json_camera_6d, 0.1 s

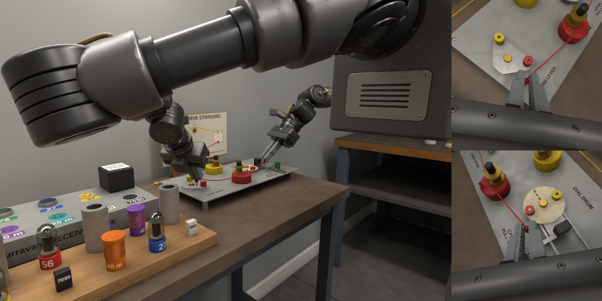R 141 21 976, -64 76 -14, -42 -19 89, 8. L -81 67 770, 23 61 76, 94 6 -33, 9. Base. Camera 309, 0 -98 -21
{"right": {"position": [0.141, 0.021, 0.976], "rotation": [-0.648, -0.624, -0.436, -0.418, -0.186, 0.889], "gripper": 0.008}, "left": {"position": [-0.081, 0.067, 0.770], "rotation": [0.251, -0.787, 0.563, 0.941, 0.063, -0.332], "gripper": 0.009}, "base": [0.000, 0.000, 0.000]}

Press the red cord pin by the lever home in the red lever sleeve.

{"right": {"position": [0.133, 0.014, 0.982], "rotation": [-0.648, -0.624, -0.437, -0.417, -0.188, 0.889], "gripper": 0.000}, "left": {"position": [-0.087, 0.060, 0.777], "rotation": [0.252, -0.788, 0.562, 0.941, 0.065, -0.331], "gripper": 0.000}, "base": [0.000, 0.000, 0.000]}
